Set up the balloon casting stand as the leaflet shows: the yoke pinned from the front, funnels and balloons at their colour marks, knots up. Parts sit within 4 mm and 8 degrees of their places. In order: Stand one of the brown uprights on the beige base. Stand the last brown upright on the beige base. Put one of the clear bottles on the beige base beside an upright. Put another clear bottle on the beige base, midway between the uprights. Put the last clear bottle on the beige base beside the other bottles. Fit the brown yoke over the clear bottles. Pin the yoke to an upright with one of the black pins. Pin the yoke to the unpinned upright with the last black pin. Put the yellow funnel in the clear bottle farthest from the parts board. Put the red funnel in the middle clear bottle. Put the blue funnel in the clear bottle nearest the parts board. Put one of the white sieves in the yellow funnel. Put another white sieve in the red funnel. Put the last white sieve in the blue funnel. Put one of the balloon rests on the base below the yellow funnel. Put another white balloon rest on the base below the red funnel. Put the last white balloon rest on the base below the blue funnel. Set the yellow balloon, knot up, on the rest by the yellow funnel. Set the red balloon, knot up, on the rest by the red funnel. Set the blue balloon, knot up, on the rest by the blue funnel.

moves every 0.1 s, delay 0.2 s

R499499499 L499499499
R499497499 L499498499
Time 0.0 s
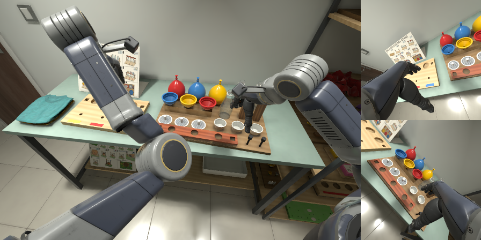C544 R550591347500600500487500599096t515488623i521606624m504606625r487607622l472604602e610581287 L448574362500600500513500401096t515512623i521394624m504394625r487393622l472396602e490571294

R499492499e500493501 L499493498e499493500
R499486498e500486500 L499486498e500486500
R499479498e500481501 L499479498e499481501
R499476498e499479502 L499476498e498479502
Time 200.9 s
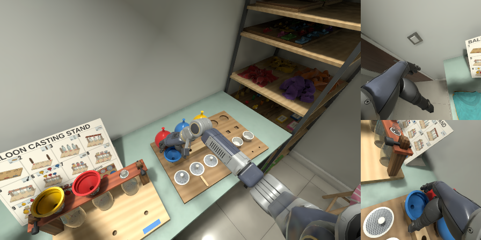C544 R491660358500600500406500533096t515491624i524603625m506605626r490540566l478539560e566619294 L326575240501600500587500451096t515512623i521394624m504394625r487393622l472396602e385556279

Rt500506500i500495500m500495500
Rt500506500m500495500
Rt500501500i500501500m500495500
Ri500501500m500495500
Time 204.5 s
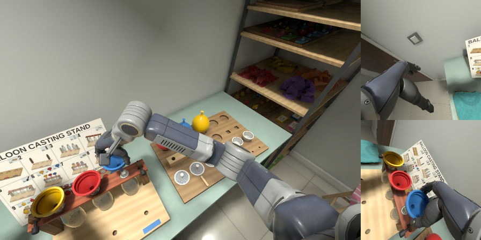C544 R445618324500600500405500531079t515501624i524596626m506596625r490542556l478541551e539602311 L326575240500600500587500451096t515512623i521394624m504394625r487393622l472396602e386556279

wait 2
R502500499
R503502499501500501500
R504504498501500502500t502517500
R504505498
R503505498501500501500
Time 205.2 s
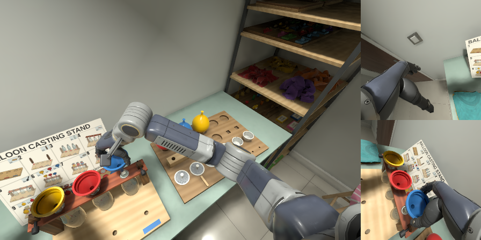C544 R445619324499600501405499530079t515501624i524596626m506596625r490542556l478541551e541603310 L326575240501600500587500451096t515512623i521394624m504394625r487393622l472396602e386556279

R502504498
R502504498
R501505499
R501505499
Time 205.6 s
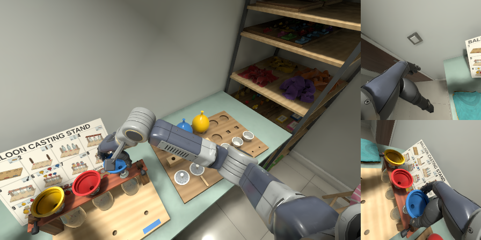C544 R446621324498600502405497530079t516501624i524596626m506596625r490542556l478541551e542605309 L326575240501600500587500451096t515512623i521394624m504394625r487393622l472396602e386556279

R502505499
R502505499
R501505499500500501500
R501505499t500516500
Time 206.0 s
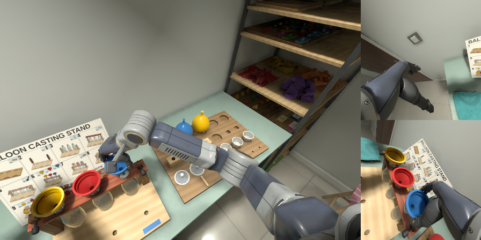C544 R446624324498600501405498530079t516501624i524596626m506596625r490542556l478541551e542606308 L326575240501600500587500451096t515512623i521394624m504394625r487393622l472396602e386556279

R502505499e502499501
R501505499
R501504500
R501505499
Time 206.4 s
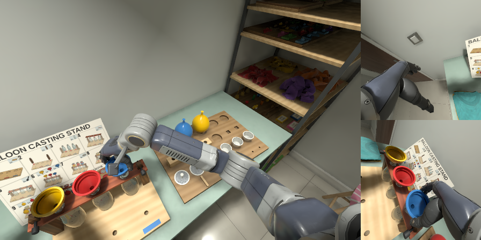C544 R446626324497600501405497530079t516501624i524596626m506595625r490542556l478541551e544607308 L326575240501600500587500451096t515512623i521394624m504394625r487393622l472396602e386556279

R501505499
R501505499
R502505499
R502503499
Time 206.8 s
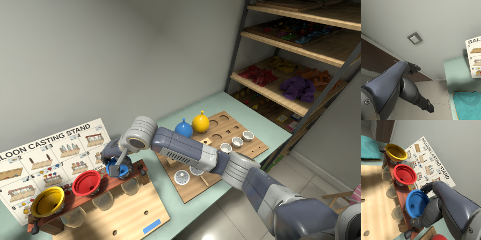C544 R446629324497600501405497530079t516501624i524596626m506595625r490542556l478541551e544608307 L326575240501600500587500451096t515512623i521394624m504394625r487393622l472396602e386556279

R501501499
Rt499516500
hold
hold
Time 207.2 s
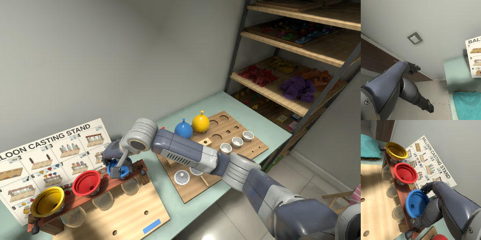C544 R446630324497600501405497530079t516501624i524596626m506596625r490542556l478541551e544609307 L326575240500600500587500451096t515512623i521394624m504394625r487393622l472396602e386556279

Rt500508500i500496500m500496500
Rt501500500i500500501m500499500
Rt501499500i500502500m500502500
Rt501498500i500503500m500503500
Rt500497500i500504500m500504500
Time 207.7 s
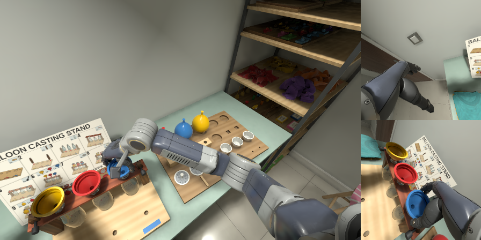C544 R446630324497600501405497530082t515500624i524597626m506596625r490542556l478541551e544609307 L326575240501600500587500451096t515512623i521394624m504394625r487393622l472396602e386556280

Rt500491500i500507499m500507500r500499502l500499502
Ri500503499m500505500r500497503l500499504
Rm500502500r500499506l500499503
Rr500499504l501499505
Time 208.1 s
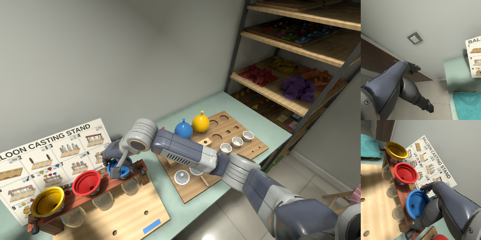C544 R446630324497600501405497530096t515491624i524604625m506603625r490541558l478541553e544609306 L326575240501600500587500451096t515512623i521394624m504394625r487393622l472396602e386556279

hold
Rr500500502l501499504
Rr500500502l500500502
R501498499r500500502
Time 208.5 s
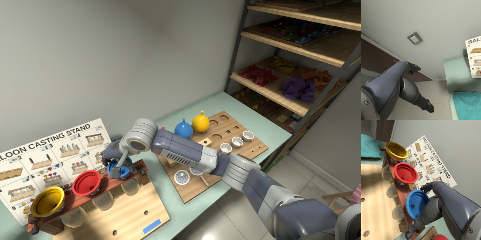C544 R446630324497600501405497530096t515490624i524603625m506603625r490540563l479539559e544609306 L326575240501600500587500451096t515512623i521394624m504394625r487393622l472396602e386556279

Rr500500502
R501495499r500500502
R502492499
R502488499
R501483499
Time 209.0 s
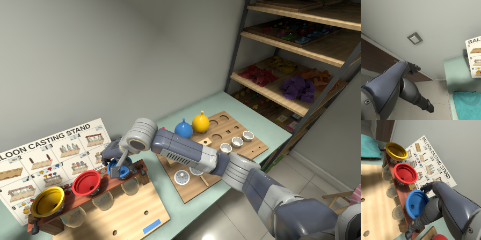C544 R446629324497600501405497530096t515490624i524603625m506603625r490540566l478539559e544608307 L326575240501600500587500451096t515512623i521394624m504394625r487393622l472396602e386556279

R501483498
R501487498
R502492499
hold
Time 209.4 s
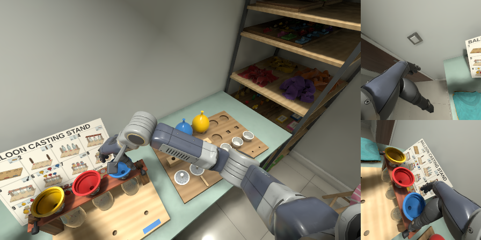C544 R446623323497600501405497530096t515490624i524603625m506603625r490540566l478539559e542605309 L326575240501600500587500451096t515512623i521394624m504394625r487393622l472396602e386556279

hold
R501499499
hold
R506497501t500510501i500489501m500492500
R515494503500499500500t500514501i500485501m500488500
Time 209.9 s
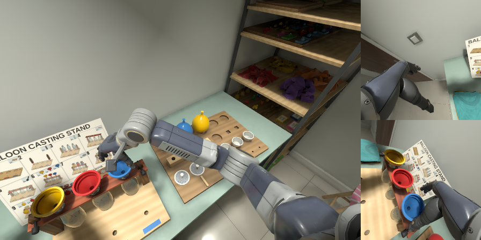C544 R446621323497600501405497530096t515490624i524603625m506603625r490540566l478539559e542605309 L326575240501600500587500451096t515512623i521394624m504394625r487393622l472396602e386556279

R527491506500496500500t500512500i500487500m500488500
R538490509500494500500t500509500i500489500m500488500
R546494511500493499500t499511500i500489500m500488500e532503497
R550501512500491499500t500512500i500488500m500488500e535505494
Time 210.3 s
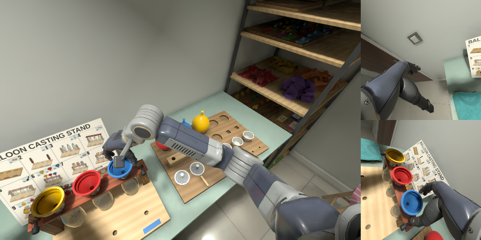C544 R454619326497600501404497527070t516504625i524588625m506590625r490540566l478539559e550606309 L326575240501600500587500451096t515512623i521394624m504394625r487393622l472396602e386556279

R550510512500490499500t500510500i500489500m500488500
R547519511499490499500t500509500i500495500m500495500
R542528510499490499500t500502500i500497500m500495500
R536536508500489499500t500503500
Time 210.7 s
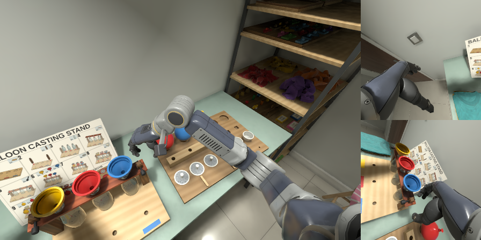C544 R475621331498600501401498514042t515517625i524573626m506575625r490540566l478539559e565611303 L326575240501600500587500451096t515512623i521394624m504394625r487393622l472396602e385556279

R531542506500489499500t500502499i500497499
R528544505500490499500t500508498i499495499m500497499r500501498l500500499
R525545505500490499500t500502500i500499500m500499500r500501500l501500500e509509483
R523545505500491499500t500505499i500498500m500497499r500500499l501500499e507507486
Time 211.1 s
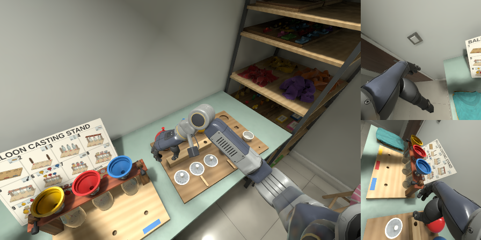C544 R490637335499600500400499498035t515521624i524571625m506572625r490540566l478539559e572618293 L326575240501600500587500451096t515512623i521394624m504394625r487393622l472396602e385556279

R520542504500492499500t500498501i500503501m500501501r500500501l500500501e504506489
R516535502500494499500m500501500
R511526502501496500500i500502500r500500501
R507519501501497500500
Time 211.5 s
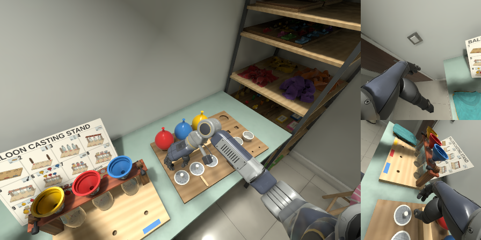C544 R499657337500600500401500485031t515524624i524570625m506570625r490540565l479539559e574621287 L326575240501600500587500451096t515512623i521394624m504394625r487393622l472396602e385556279

R505514500
R503510499500499500500
R502507499
R501504499
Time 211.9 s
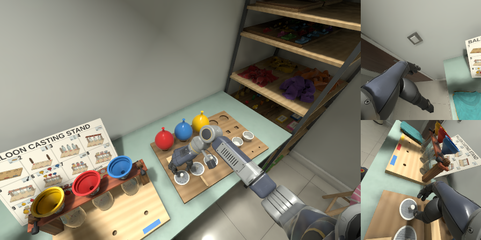C544 R501665338500600500402500481034t515522625i524571625m506571625r490540566l478539560e573622286 L326575240501600500587500451096t515512623i521394624m504394625r487393622l472396602e385556279

R501502499
hold
R501500499
hold
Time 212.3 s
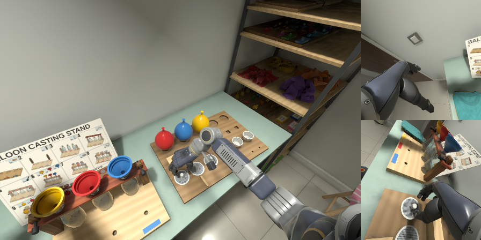C544 R502667337500600500402500481034t515522625i524571625m506571625r490540566l478539560e573622285 L326575240501600500587500451096t515512623i521394624m504394625r487393622l472396602e385556279

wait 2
R500508499
R500516499
R500518499
R501516499
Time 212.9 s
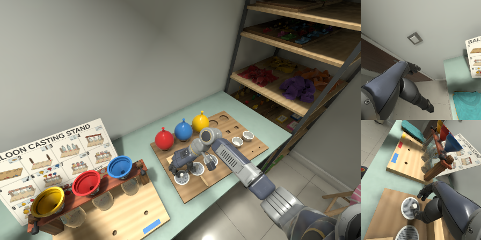C544 R501669337500600500402500481034t515522625i524571625m506571625r490540566l478539560e572623285 L326575240501600500587500451096t515512623i521394624m504394625r487393622l472396602e385556279

R501509500
hold
hold
hold
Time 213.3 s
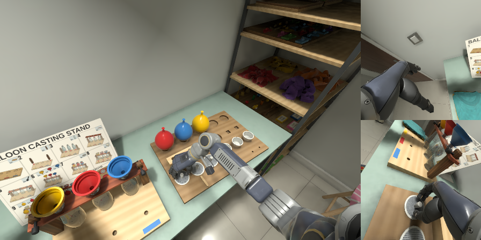C544 R501675338500600500402500481034t515522625i524571625m506571625r490540566l478539560e571624284 L326575240501600500587500451096t515512623i521394624m504394625r487393622l472396602e385556279

Rt500506500i500496500m500496500
hold
Rt500506499i500496500m500496500
Rt500505500i500496500m500496500
Rt500504500i500496500m500496500
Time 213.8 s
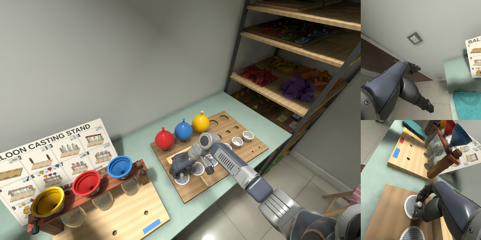C544 R501675338500600500402500481024t515528624i524567625m506567625r490540566l478539560e571624284 L326575240501600500587500451096t515512623i521394624m504394625r487393622l472396602e385556279

Rt500503500i500496500m500496500
R501500499t500504500i500495500m500496500
Rt500504500i500495500m500496500
Rt500504500i500495500m500496500
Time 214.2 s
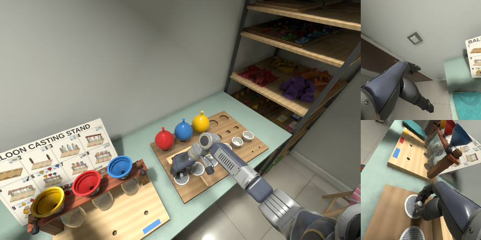C544 R501675338500600500402500481015t515533624i524562625m506562625r490540566l478539560e571624284 L326575240501600500587500451096t515512623i521394624m504394625r487393622l472396602e385556279

Rt499500500i500499500m500496500
Rt500499500i500501500m500496501
Rm500498500
Rt501508498i499496499m500499499r500500499l501500499
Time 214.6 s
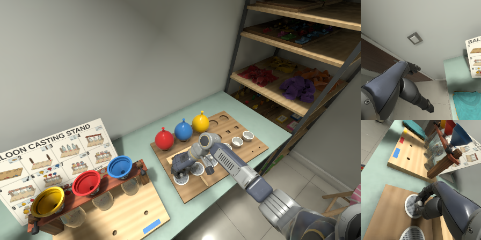C544 R501675338500600500402500481011t515533625i524560626m506558626r490540566l478539560e571624284 L326575240501600500587500451096t515512623i521394624m504394625r487393622l472396602e385556279

Rt501512497i499494499m500498498r500500497l501500497
R500495498t500509498m500499499
R499486496i499494498m500497498r500500497l500500497
R494477490t501509497m500496498r500500497
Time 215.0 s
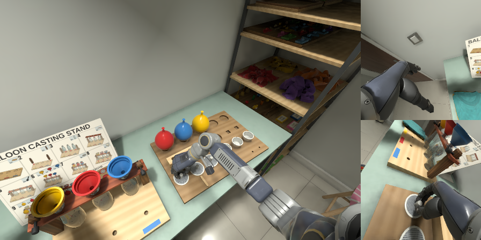C544 R501674337500600500402500481008t515536624i524560626m506558625r490540564l479540557e571624284 L326575240501600500587500451096t515512623i521394624m504394625r487393622l472396602e385556279

R487471482t502510497i499493498r500500497l500500498e503499500
R481466474500500499500r500500497l501501498
R478463471r500500497l501501498
R476463469501500498500t502511496i498493497l500501498
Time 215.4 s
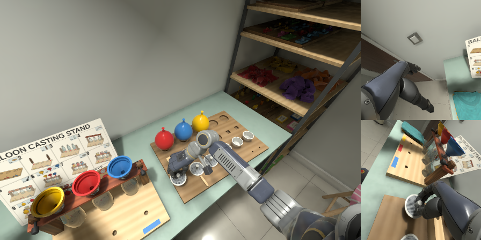C544 R495662330500600500402500481008t515536624i524559626m506557625r490540560l479540555e572624284 L326575240501600500587500451096t515512623i521394624m504394625r487393622l472396602e385556279

R475463468503500497500r500501498l500500498
R474463469504500497500i498492497l500500498
R474463469504499497500r499501499l500501498
R472464470504499497500t502511496m500496498r499501499
